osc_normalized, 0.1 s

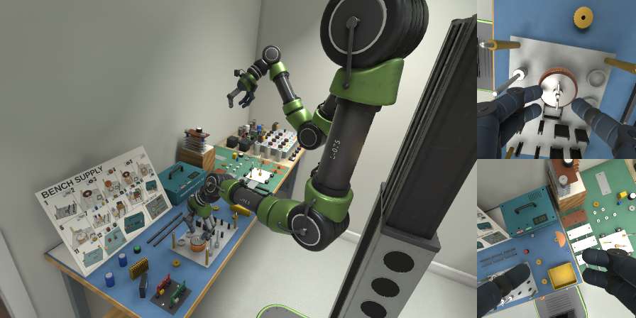R 532 -269 1244, 37 -4 -93, -27 -96 -6, 52, tips 0 -36 132, 12 34 133, -12 34 133. L 458 106 881, -1 0 -100, 100 7 -1, 32, tips 0 26 145, 12 -24 146, -12 -24 147. Base. Camera 67 709 1556, 36 -81 -46, -89 -44 9

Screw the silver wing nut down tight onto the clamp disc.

[0.000, 0.000, 0.000, 0.000, 0.000, 0.000, 0.16, 0.000, 0.000, 0.000, 0.000, 0.000, 0.000, 0.000, 0.000, 0.000, 0.007, -0.019, 0.000, 0.004, 0.000, 0.270, 0.49, 0.000, 0.000, 0.000, 0.000, 0.000, 0.000, 0.000, 0.000, 0.000, 0.000, 0.000, 0.000]
